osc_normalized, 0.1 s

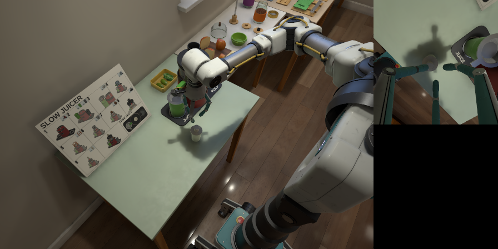R 484 -123 158, 0 -1 -100, 43 -90 1, 39, tips 0 -26 199, 22 13 200, -22 13 200. Base. Camera 105 367 990, 37 -43 -82, -76 -65 0

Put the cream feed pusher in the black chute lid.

[-0.013, 0.008, -0.022, 0.000, 0.000, 0.000, 0.55, 0.000, 0.000, 0.000, 0.000, 0.000, 0.000, 0.000, 0.000, 0.000, 0.000, 0.000, 0.000]
